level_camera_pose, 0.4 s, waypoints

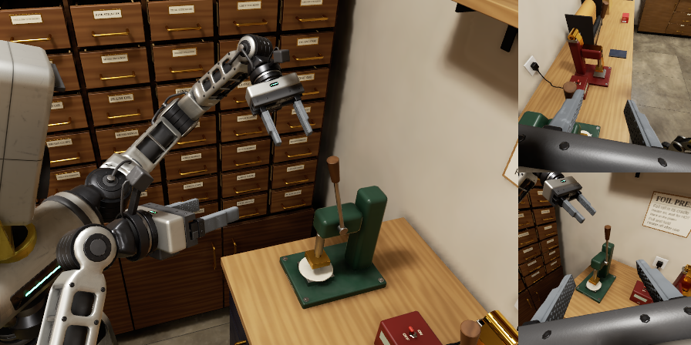R -62 477 554, 69 24 68, 71 -35 -61, 86. L 83 474 792, 39 55 -74, -92 18 -35, 57. Camera 938, 2 59 81, 100 -3 0
R484619388569524568571465439086 L521618448539555426408518465057

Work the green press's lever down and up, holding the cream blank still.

R498629404564517575571450450081 L532629453535553423406520471046
